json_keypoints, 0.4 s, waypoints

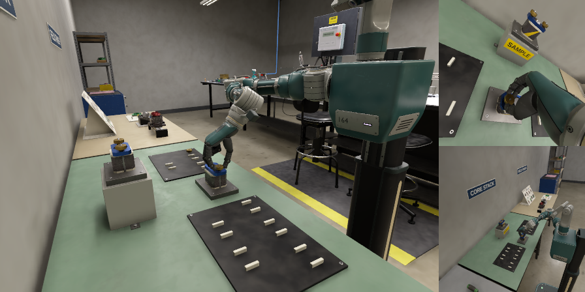R 452 -193 89, -1 1 -100, 95 -30 -2, 19, tips 14 29 124, 23 63 125, 6 62 125, -10 43 56, -22 42 51. Base. Camera 780 460 390, -43 -85 -31, -89 46 -3
{"arm": {"points": [453.2, -194.6, 209.1, 433.2, -187.6, 89.4, 470.1, -199.2, 88.8], "thumb": [13.8, 28.9, 124.1], "index": [23.4, 62.9, 124.8], "middle": [5.7, 62.0, 124.8], "ring": [-10.3, 43.1, 56.0], "little": [-22.0, 41.8, 50.9]}, "base": [0.0, 0.0, 0.000]}

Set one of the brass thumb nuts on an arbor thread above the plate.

{"arm": {"points": [454.1, -193.4, 208.6, 449.1, -181.7, 88.7, 456.6, -204.3, 88.5], "thumb": [16.1, 42.1, 120.4], "index": [22.4, 57.3, 123.1], "middle": [5.7, 55.3, 122.2], "ring": [-10.6, 42.8, 55.8], "little": [-21.3, 41.0, 51.4]}, "base": [0.0, 0.1, 0.000]}
